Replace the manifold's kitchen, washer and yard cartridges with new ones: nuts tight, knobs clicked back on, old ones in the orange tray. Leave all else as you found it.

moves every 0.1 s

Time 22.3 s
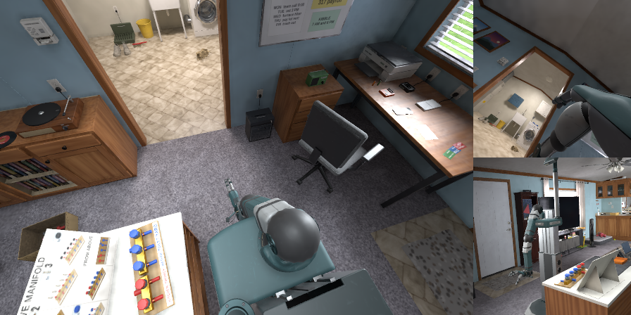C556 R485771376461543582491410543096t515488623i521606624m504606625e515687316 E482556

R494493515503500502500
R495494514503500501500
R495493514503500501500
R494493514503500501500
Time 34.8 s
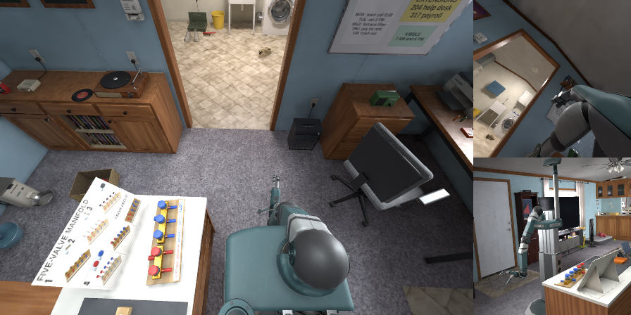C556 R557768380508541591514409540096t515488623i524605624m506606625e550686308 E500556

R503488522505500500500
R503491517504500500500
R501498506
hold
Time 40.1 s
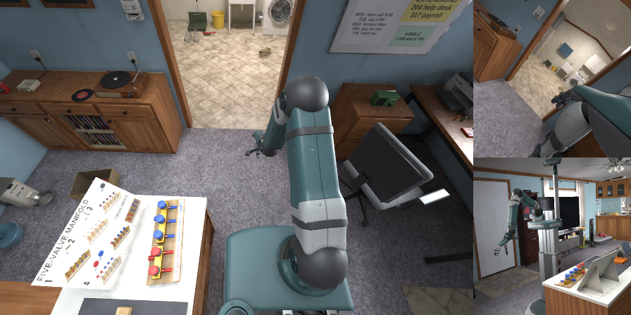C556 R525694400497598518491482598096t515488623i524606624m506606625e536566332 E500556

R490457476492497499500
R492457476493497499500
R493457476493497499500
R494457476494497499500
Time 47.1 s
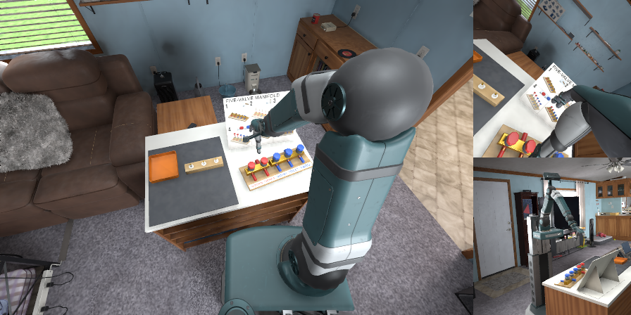C556 R520654377500600500483500599096t515488623i524606624m506606625e538535293 E500556

hold
hold
hold
hold
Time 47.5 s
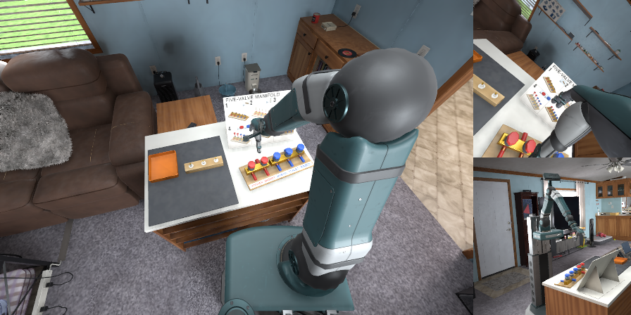C556 R520654377500600500483500599096t515488623i524606624m506606625e538535293 E500556

R500509500t500501500i500498501
R500516501t500507502i500493502m500496501
R500519502t500504501i500496501m500495500
R500518502t500506501i500495500
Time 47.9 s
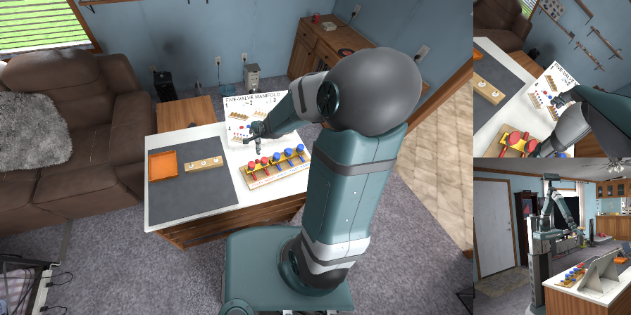C556 R520659377500600500483500599095t515492624i524600626m506603626e537537297 E500556

R500518500t500503500m500496499
R500518500t500505500i500496500m500495500
R499518501m500495500
R499518502t500509502i500495501m500495501
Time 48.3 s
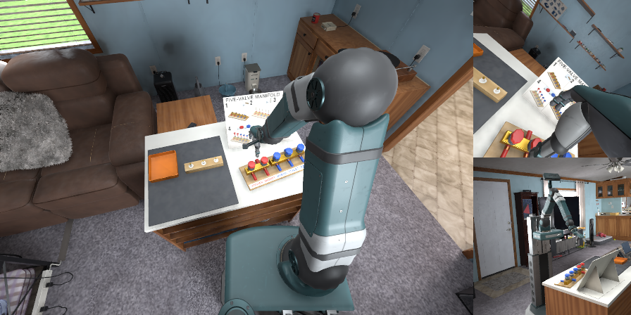C556 R520666378500600500483500599084t515498624i524596626m506598625e536540303 E500556

R499518501t500522501i499488501m500490500
R499518501t500503500i500497500m500495500
R500518501t500496498i500499499m500496499
R500519501t500494499i500500499m500497500
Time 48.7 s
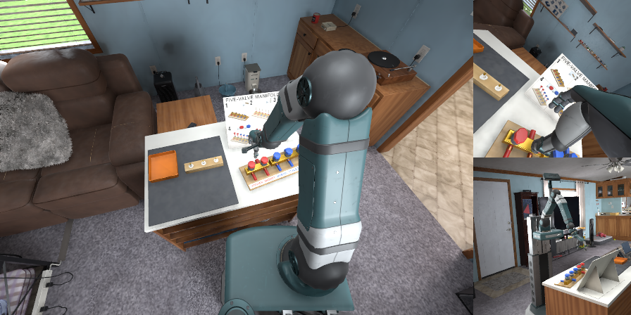C556 R519673378500600500483500599069t515506625i524590626m506590625e535544309 E500556

R500519501t500500499
R499518501t500504500i500499500
R499518501t501517499i500492500m500491499
R500518501t500504500i500495500m500495500
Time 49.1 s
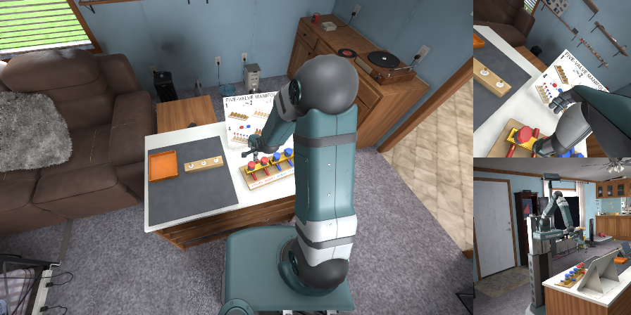C556 R519681379500600500483500599062t515509625i524587626m506586625e534548316 E500556

R500518501t500502500i500496500
R500518501t500506500i500497500m500496500
R499518501t501519497i500491499m500490498
R499517501t500504500i500497500m500497500
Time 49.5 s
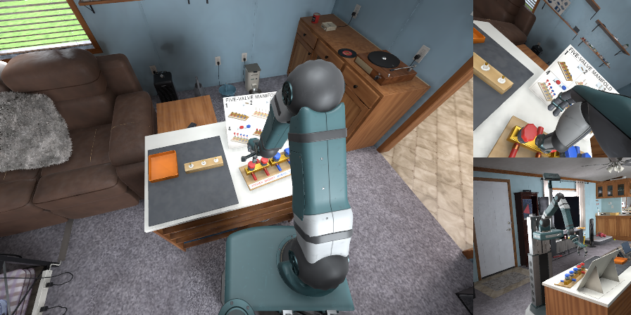C556 R519688379500600500483500599045t516520624i523580625m506578625e533554321 E500556

R500512501t499495500i500499500
R500506500m500504501
R500503499
hold
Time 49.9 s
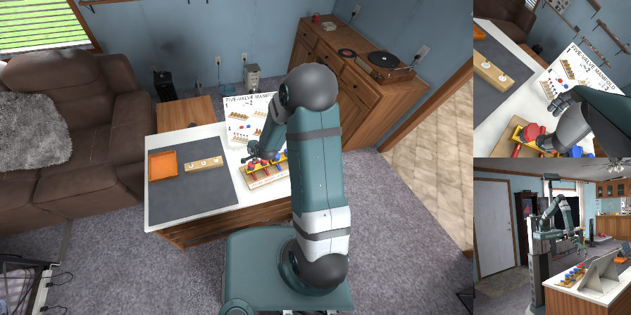C556 R519691379500600500483500599049t515515624i523579625m506579625e532556323 E500556

Rt500499500
hold
hold
R501511500
R501521500
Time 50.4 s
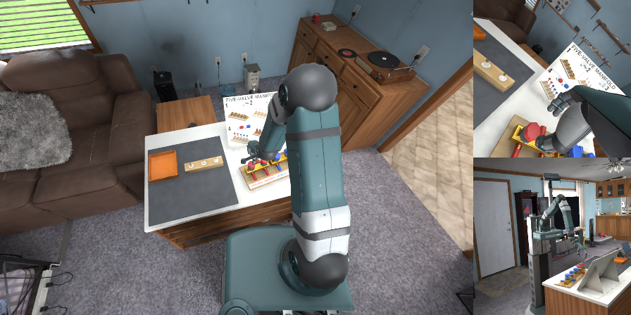C556 R519692379500600500483500599050t515515624i524579625m506579625e532557325 E500556

R501528501
R501529501t500501500
R501525500t501508500i500496500m500497500
R500519500t500503500i500497500
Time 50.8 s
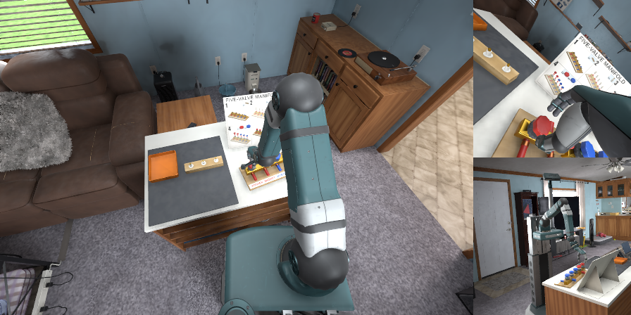C556 R519704379500600500483500599048t515516624i523579625m506579625e531566331 E500556

R500514500t501509499i500495500m500495499
R500511500t500503500i500496500m500496500
R500508499t500503500i500495500m500496500
R500504500t499502501i500495500m500496501
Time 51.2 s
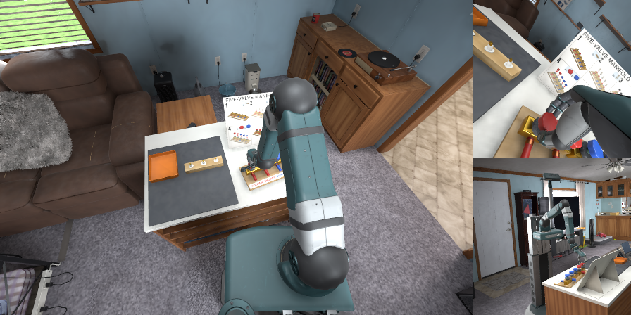C556 R519708379500600500483500599036t516522624i524573625m506574625e531570334 E500556

Rt499503500i501500500m500501500
Rt500501500i500499500m501500500
Rt501512497i499493499m500494498
Rt502526492i498485497m500486496
Rt504536485i498480494m499481493
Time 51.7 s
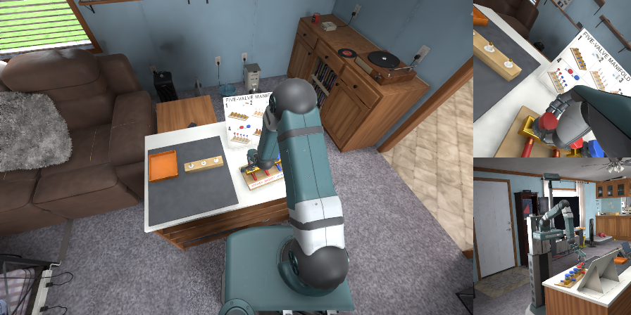C556 R519708379500600500483500599030t515526624i524571625m506572625e531570334 E500556

R500498499
R500495500i497480494m500481494
R500493500t503532487i497481494m500482494
R500494500t503529489i497483495m500484495
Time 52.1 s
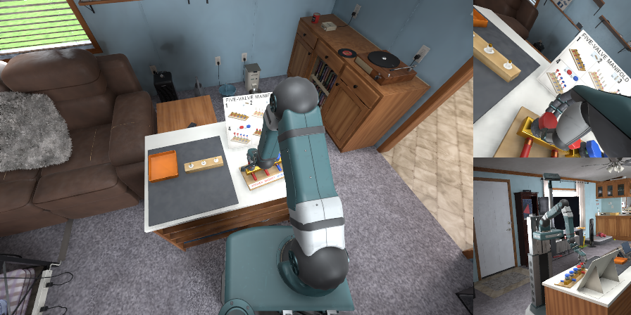C556 R519706379500600500483500599029t515527624i524570625m506571625e531569333 E500556

R500497500t502525491i498485496m500486495
Rt502520494i498488497m500489496
R501501500t501516495i499490497m500491497
Rt501514496i499491498m500492498
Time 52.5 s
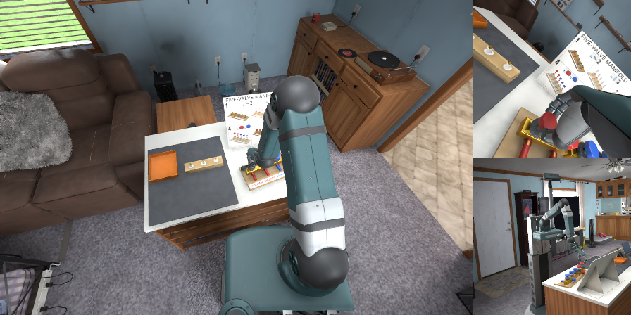C556 R519705379500600500483500599029t515526624i524570625m506571625e531568333 E500556

Rt501513497i499492498m500493498
Rt501517495i498491498m500491497
R498496499t501518495
R495488497500499500500t501517496m500492498
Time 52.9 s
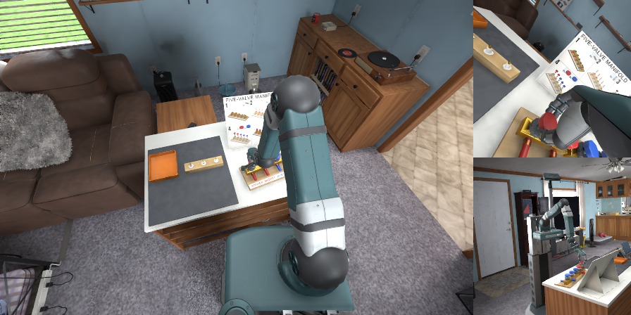C556 R519705379500600500483500599030t515525624i524570625m506571625e531567332 E500556

R485487490500496500500t501515496i499492498m500493498
R470493480500491500500t501514497
R458499474500488500500i499493499
R454500472500487500500t501513497
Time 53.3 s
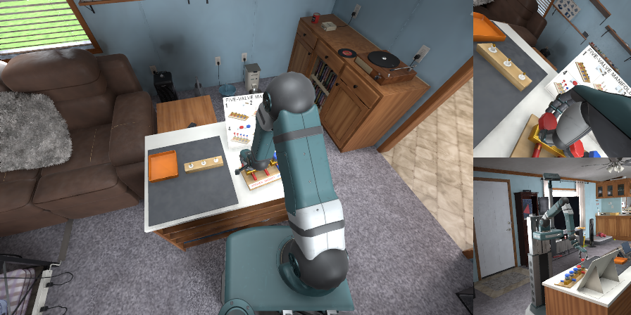C556 R508701372500600500472500596030t515525624i524569625m506571625e524563328 E500556

R454500471499487500500m500494498
R453500470499487500500
R452501470500487501500
R452502470500486501500
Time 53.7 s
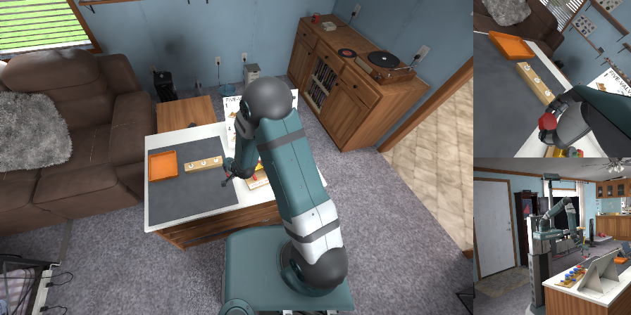C556 R489700360500600500454500589030t515525624i524570626m506571625e513562322 E500556

R454508470500486500500
R457519472499488500500t502513497
R464532477499490501500
R472543483500493501500
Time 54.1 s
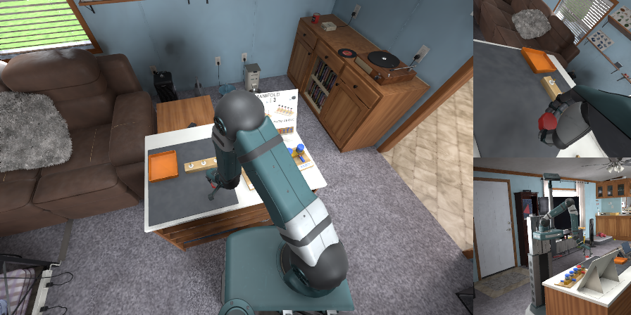C556 R472708349501600500439501579030t515525624i524570626m506571625e500568320 E500556

R482544489500495501500
R491538494
R496529497
R498519498
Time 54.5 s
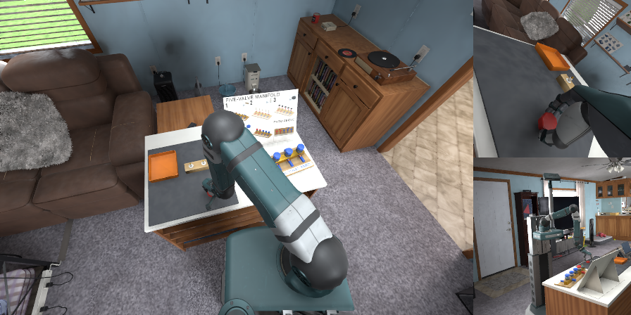C556 R467723346500600500436500577030t515525624i524570626m506571625e492584323 E500556

R500511499t500506499i499497499m500497499
Rt500499500i500499500m500499500
Rt500498500i500502500m500502500
Rt500496500i500504500m500504500
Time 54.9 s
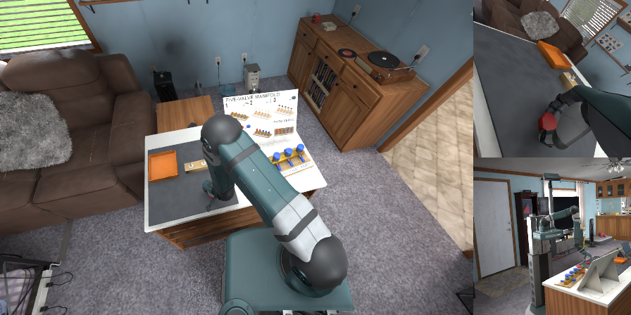C556 R467726346500600500436500577033t515523624i524570626m506572625e491586324 E500556

Rt500495500i500507500m500506500
Rt500494500
Rt500495500i500505500m500501500
Rt500498500i499503500
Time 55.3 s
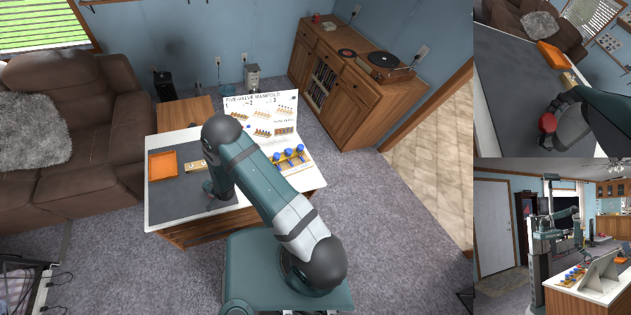C556 R467726346500600500436500577044t515517624i524577626m506577625e491586324 E500556

R500501501
Rt500501500
Ri500499500
Ri500498500m501500500
hold
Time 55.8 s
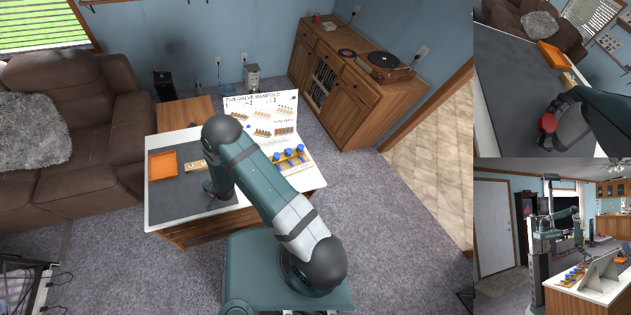C556 R467726346500600500436500577044t515518624i523577625m506576625e491586324 E500556

R500495500
R500485500
R503472501t500499500i500501500m500501500
R507460504500502500500
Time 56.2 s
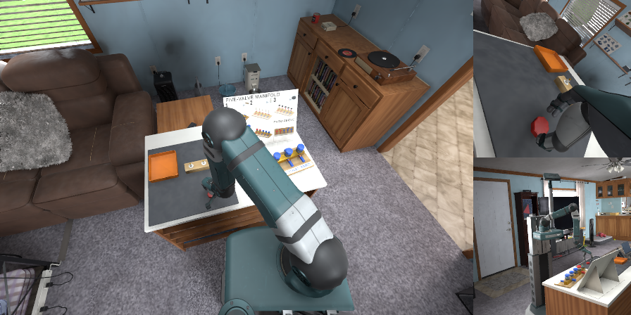C556 R468717346500600500436500577044t515518624i523577626m507577625e493579322 E500556

R515456509500504500500t500497500i500502500m500503500
R523459515500507500500
R532470521500509500500i500502500
R539483525500512500500
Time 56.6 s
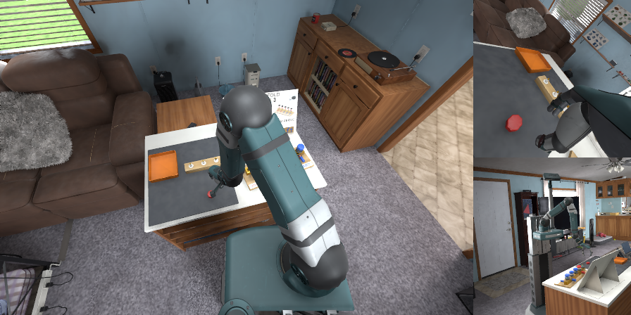C556 R479701353500600500445499584049t515515624i523579625m507579625e504564319 E500556

R544493528499513499500t500499500
R546498530499513499500
R547500530500514500500
R548501530501514500500
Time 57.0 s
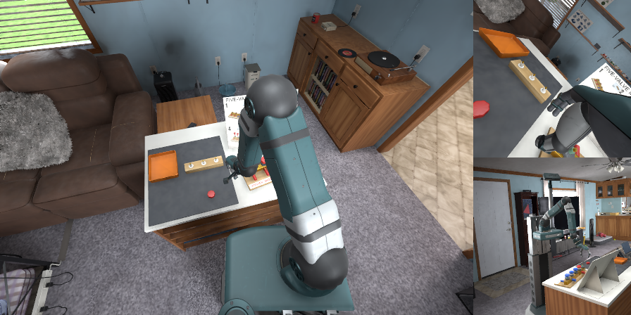C556 R497700365499600500463500593050t515515624i523579625m507579625e516561324 E500556

R548501530501513499500
R547501530500512499500
R543501526500511499500
R535500521500509500500
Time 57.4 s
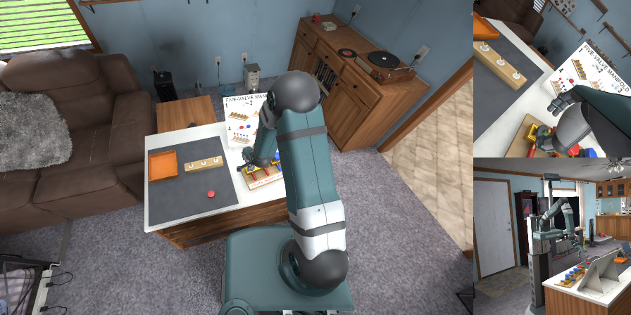C556 R515700377500600499480500598050t515515624i523579625m507579625e528562328 E500556

R524501513500506500500
R512503507
hold
hold
